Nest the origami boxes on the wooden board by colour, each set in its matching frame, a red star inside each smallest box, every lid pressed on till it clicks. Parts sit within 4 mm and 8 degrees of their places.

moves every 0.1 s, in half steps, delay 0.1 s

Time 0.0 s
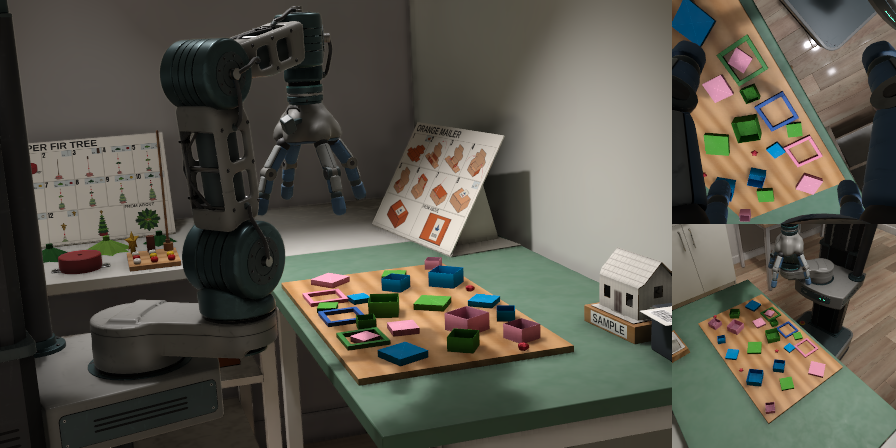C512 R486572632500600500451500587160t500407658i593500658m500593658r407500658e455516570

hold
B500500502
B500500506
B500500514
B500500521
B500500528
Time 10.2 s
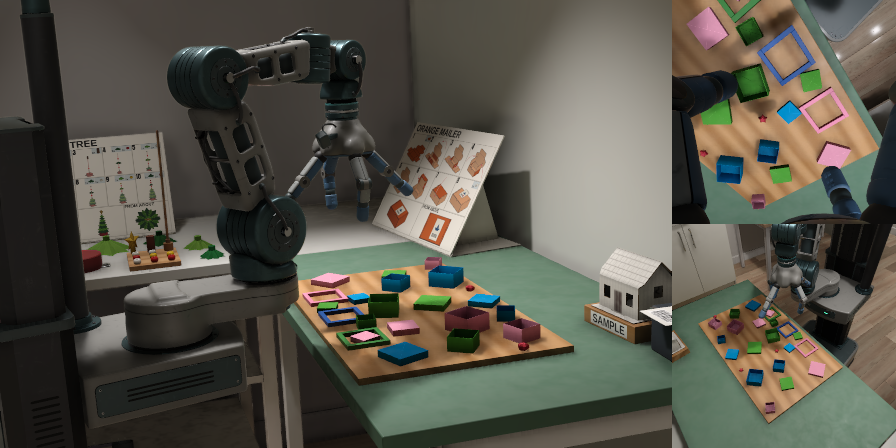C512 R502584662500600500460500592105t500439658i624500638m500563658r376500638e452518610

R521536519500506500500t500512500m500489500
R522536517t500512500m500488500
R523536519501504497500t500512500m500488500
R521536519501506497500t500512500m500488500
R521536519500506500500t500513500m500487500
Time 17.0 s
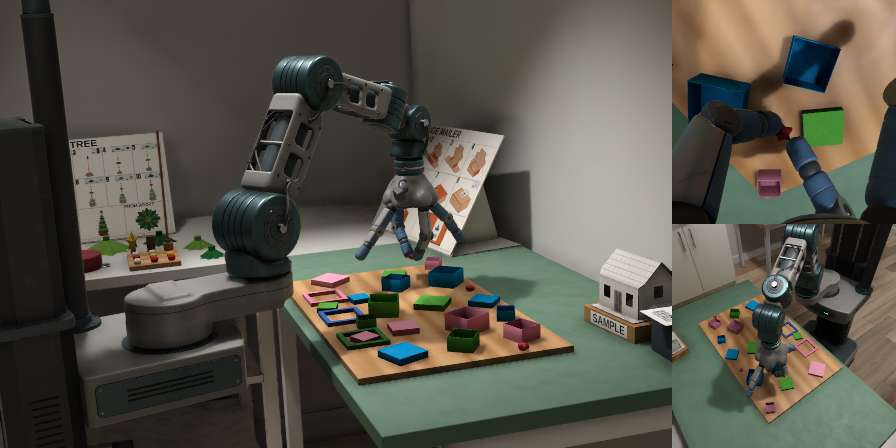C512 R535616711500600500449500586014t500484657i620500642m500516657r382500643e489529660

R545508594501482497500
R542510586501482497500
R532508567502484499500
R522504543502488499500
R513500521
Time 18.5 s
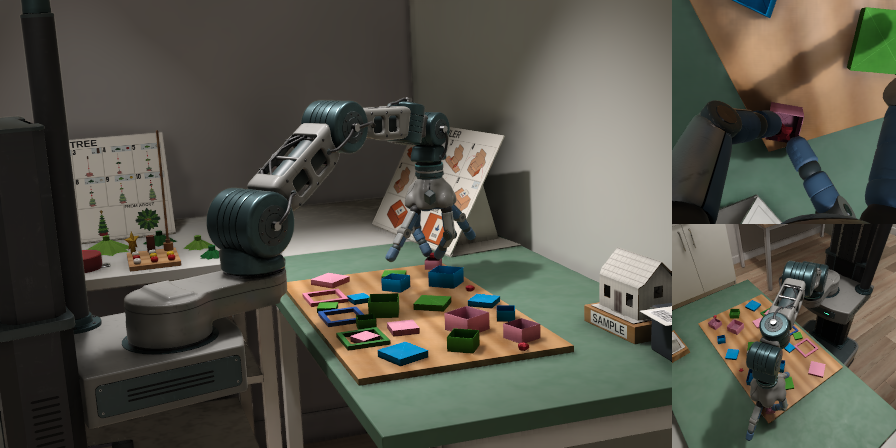C512 R545622731501600501437500577014t500484657i620500642m500516657r382500643e497548677

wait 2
Rt500501500m500499500
Rt500499500m500501500
Rt500496500m500503500
Rt500496500m500504500
Rm500504500r499500499
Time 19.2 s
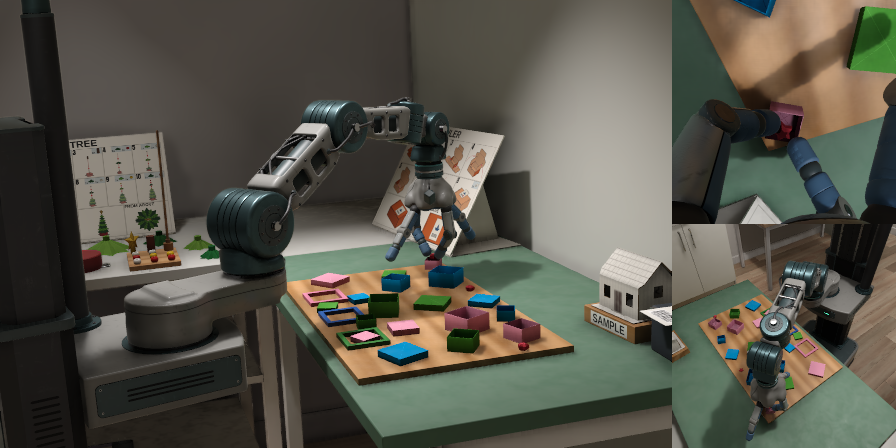C512 R545622731501600501437500578019t500480657i620500641m500519657r382500643e497547677

Rt500498500i502500498r496500497
Ri503500497
Rm500501500r496500497
Ri502500498r497500498
Rr498500498
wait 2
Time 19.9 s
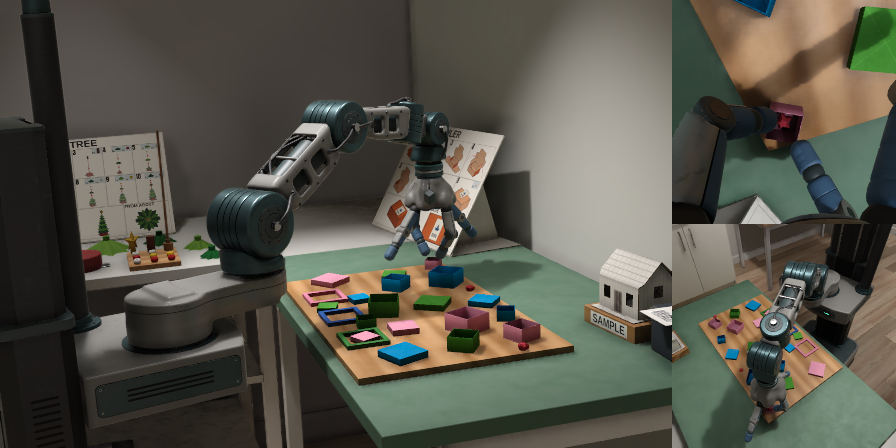C512 R545622731501600501437500578024t500479657i624500639m500522657r376500638e497547677

R500490500500502500500
R501480497500504500500
R503472492500512500500
R504472483501522502500
R506480474501532502500
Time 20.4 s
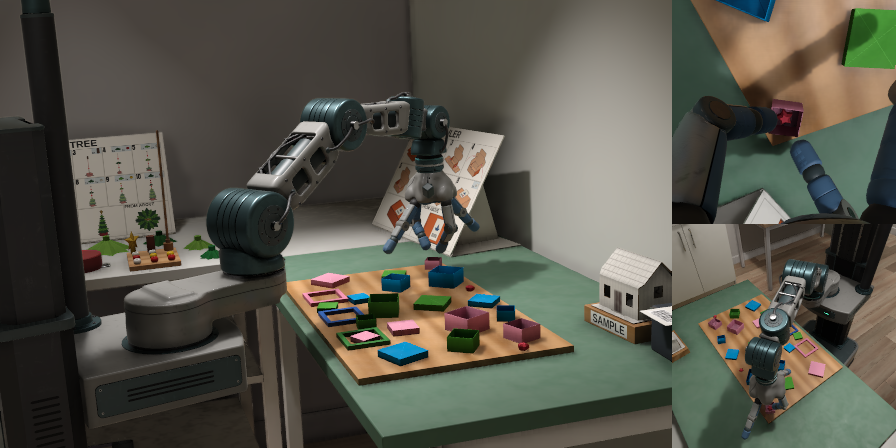C512 R546618730501600501442500581024t500479657i624500638m500522657r376500638e497546677

R510492461500536500500
R513498458500538500500
R513500458498538501500
R511500459498538501500
R511500459500538500500
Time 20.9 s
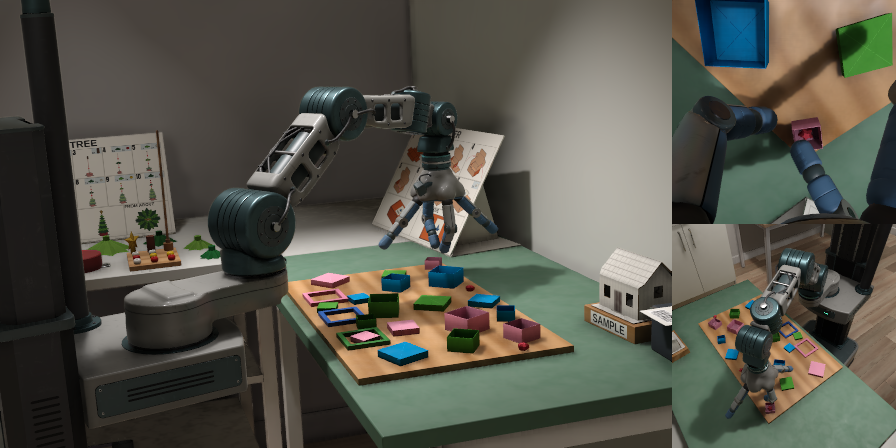C512 R549616720501600500475500597024t500479657i624500638m500522657r376500638e497540670

R510498457500538500500
R512500456500538500500
R511500459500538500500
R511500459500538500500
R512498456500538500500
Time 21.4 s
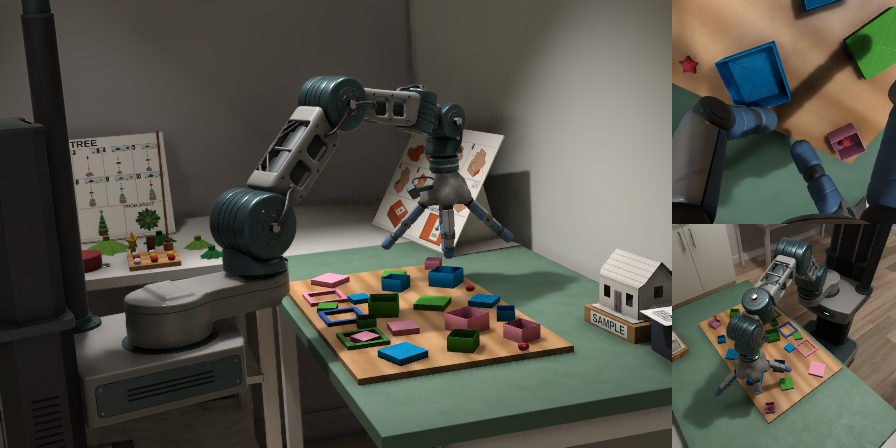C512 R552616708501600500510500600024t500479657i624500638m500522657r376500638e497535663

R512500456500540500500
R513500458500540500500
R513500458498538501500
R510500457498538501500
R510500457500538500500
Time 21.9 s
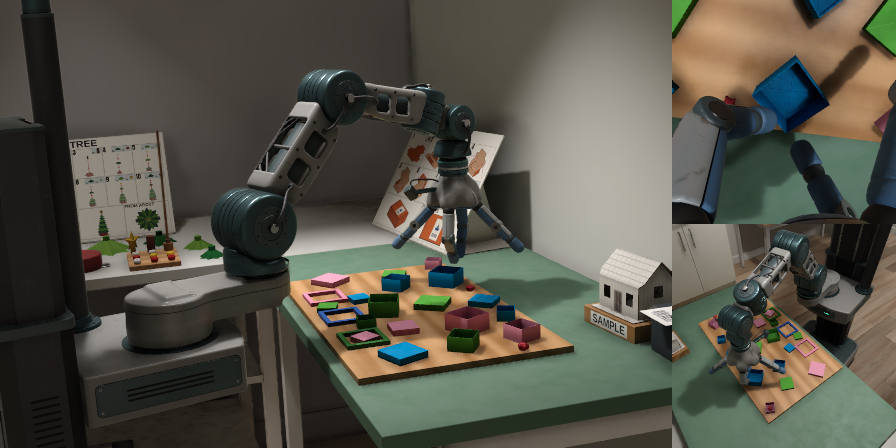C512 R555616698501600500541500591024t500479657i624500638m500522657r376500638e497533659

R513502458500538500500
R511506459500538500500
R511508459500538500500
R510506461500536500500
R507506471500532500500
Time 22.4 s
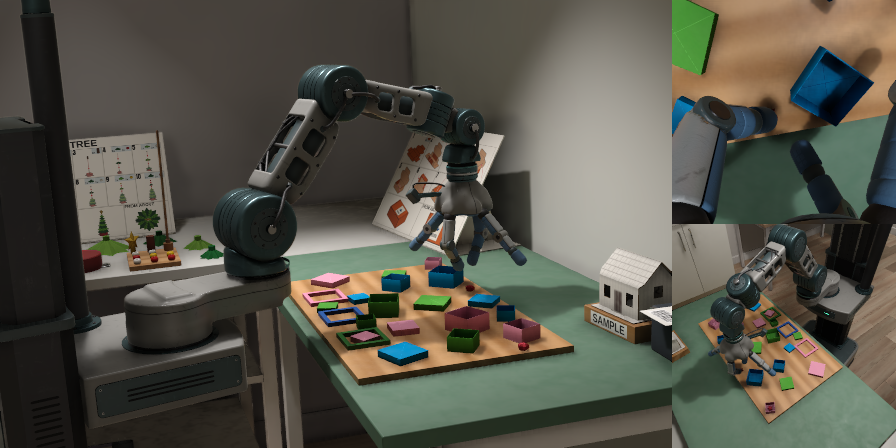C512 R558618686501600500572500569024t500479657i624500638m500522657r376500638e498530653

R506504482500526500500
R502502490500514500500
R501500497
hold
hold
